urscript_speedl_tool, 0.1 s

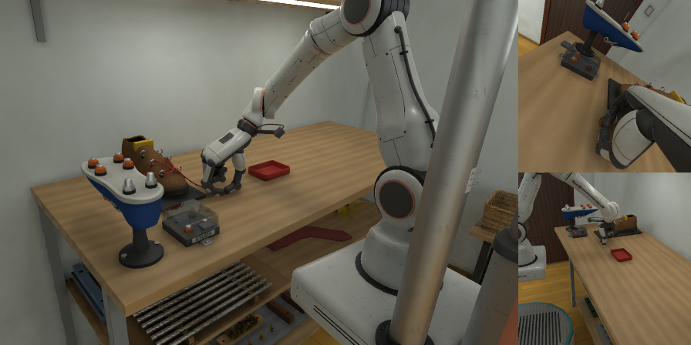R -86 448 928, -2 100 0, -88 -1 -48, 0, tips 25 55 154, 27 77 155, 9 62 97, -14 59 86, -30 57 76. Base. Camera 445, 2 37 93, 100 -4 0

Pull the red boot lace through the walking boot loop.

speedl(in_tool([0.000, 0.000, 0.000, 0.00, 0.00, 0.00]), a=5)
rq_move(249)
set_thumb([0.000, 0.000, 0.000])
set_index([-0.009, 0.011, 0.001])
set_middle([0.000, 0.000, 0.000])
set_ring([0.000, 0.000, 0.000])
set_little([0.000, 0.000, 0.000])
set_base([0.000, 0.000, 0.00])
